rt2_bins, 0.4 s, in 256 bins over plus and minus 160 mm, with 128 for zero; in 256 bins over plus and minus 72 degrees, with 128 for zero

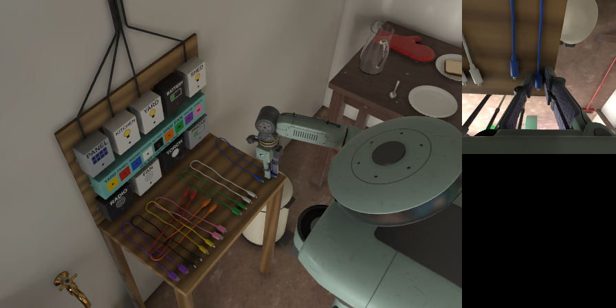R 544 -278 21, -11 -1 -99, 4 -100 1, 21. Base. Camera 81 568 1250, 39 -51 -77, -80 -60 0

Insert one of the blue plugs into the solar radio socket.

0 131 128 129 128 130 128 210 128 128 128
